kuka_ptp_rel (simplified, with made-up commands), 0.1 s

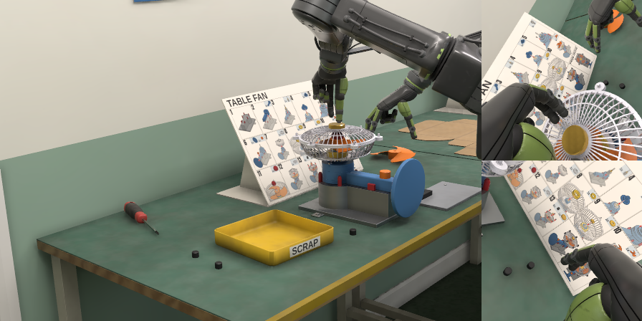R joints 106 61 -119 101 88 -37 11, 526 -269 131, -1 0 -100, 86 51 -1, 96, tips 15 -12 123, 23 106 124, 6 106 126, -10 40 66, -21 39 60. L joints 120 24 -120 98 99 -37 28, 513 4 236, 1 -1 -100, -70 72 -1, 54, tips 15 -12 124, 24 -81 125, 6 -81 125, -10 -40 66, -22 -39 59. Torso joints 414. Base. Camera -455 1348 557, 67 -70 -25, -73 -68 -5

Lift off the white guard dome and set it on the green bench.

L: PTP_REL {A1 -0.53, A2 -0.18, A3 -0.42, A4 0.14, A5 -1.03, A6 0.65, A7 0.76}
L: GRIP(43.1)
